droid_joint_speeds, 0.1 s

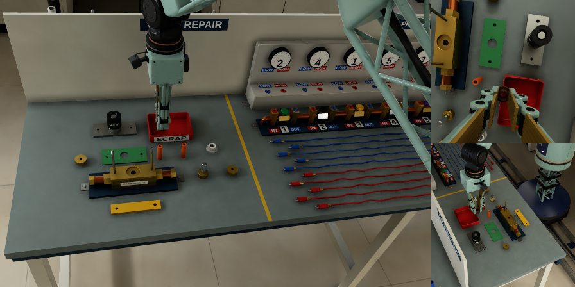R joints -28 54 77 1 49 -62, 847 443 94, -2 0 -100, 100 0 -2, 20. Torso joints 157. Camera 5 567 876, 66 -23 -71, -21 -97 12

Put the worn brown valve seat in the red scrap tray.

[0.13, 0.10, -0.20, 0.00, 0.10, -0.12, 1.00, 0.000]
